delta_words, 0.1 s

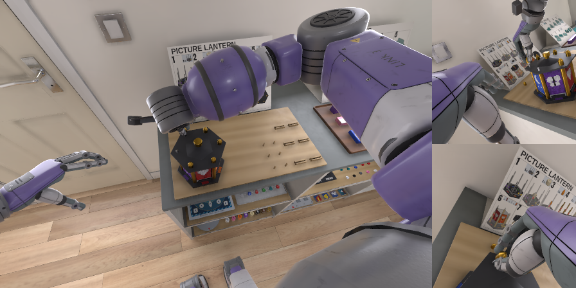R -100 412 348, -3 100 5, 3 -5 100, 5, tips 15 36 124, 24 56 125, 5 57 125, -10 43 56. L -311 406 168, 38 88 27, -34 40 -85, 96, tips 15 12 123, 21 -106 124, 4 -106 125, -13 -107 122. Base. Head -21 55. Camera 1400, 0 82 58, 100 0 0

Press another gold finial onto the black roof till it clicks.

R down 4 near 1 tipaway 1 close 5t502513496i498492497m500493496r500500500 L right 0 B500500500
